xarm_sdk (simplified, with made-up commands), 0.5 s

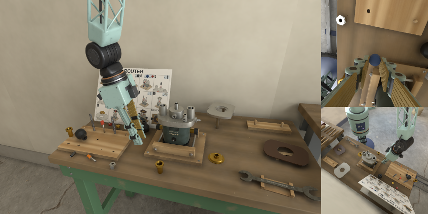R 718 134 844, -16 -18 -97, 72 -70 2, 27. Base. Camera 140 341 1276, 78 -43 -45, -50 -86 -6
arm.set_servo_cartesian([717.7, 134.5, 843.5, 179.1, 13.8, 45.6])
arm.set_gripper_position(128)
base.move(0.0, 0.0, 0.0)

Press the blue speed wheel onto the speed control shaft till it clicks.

arm.set_servo_cartesian([632.7, 140.8, 863.9, 159.7, 39.4, 53.5])
arm.set_gripper_position(82)
base.move(0.1, -0.1, 0.0)
